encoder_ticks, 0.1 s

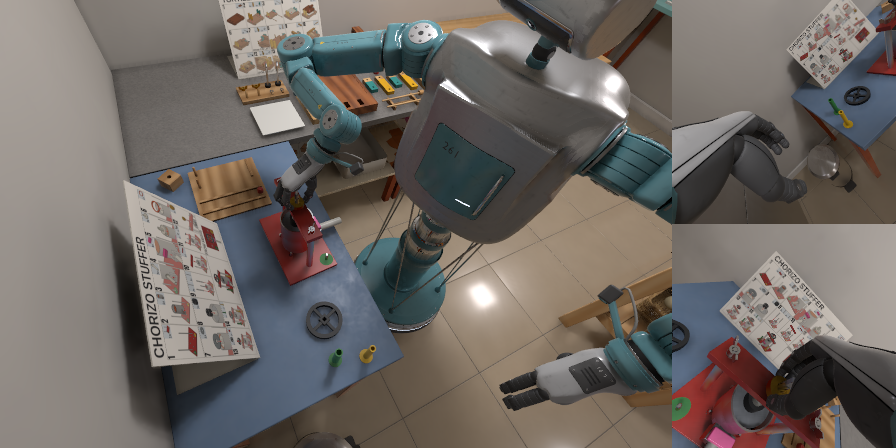R joints 68 57 -73 133 37 -94 86, 437 -240 211, 0 -1 -100, 96 -29 0, 26, tips 15 26 124, 21 67 125, 3 68 125. L joints 129 81 -121 119 86 -53 15, 450 332 301, 0 0 -100, -91 42 0, 52, tips 15 -13 124, 21 -80 125, 4 -80 125. Torso joints 350. Base. Camera 754 120 840, -45 -33 -83, -70 71 10
2818,2700,1214,3556,2471,984,3029,26,15,26,124,21,67,125,3,68,125,3517,2969,667,3407,3028,1441,2224,52,15,-13,124,21,-80,125,4,-80,125,350,0,0,2048

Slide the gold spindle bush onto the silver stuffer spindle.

2812,2699,1210,3554,2463,988,3031,11,15,47,118,20,53,121,4,59,122,3517,2969,667,3407,3028,1441,2224,52,15,-13,124,21,-81,125,4,-81,125,350,0,0,2048
